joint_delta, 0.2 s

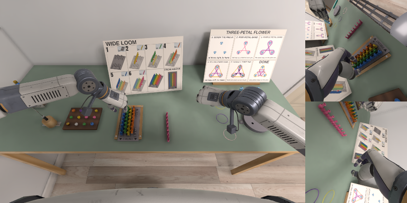R joints 20 60 -33 123 47 -49 -36, 517 -240 126, 57 -22 -79, 31 95 -4, 5, tips 15 33 124, 16 61 125, 6 44 74, -10 40 66, -22 39 60. L joints 71 53 -89 109 83 -54 -39, 484 163 88, 17 19 -97, -1 98 19, 12, tips 15 -33 124, 13 -76 128, 7 -44 75, -10 -40 65, -21 -39 60. Torso joints 709. Base. Head 0 53. Camera 125 0 633, 60 0 -80, 0 -100 0

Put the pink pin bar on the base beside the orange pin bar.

R571438448483592403481501t500500500i499500500m500500500r500500499l500500500 L506540494548426581502493t500500500i502514498m500500500r500500499l500500500 B500500500
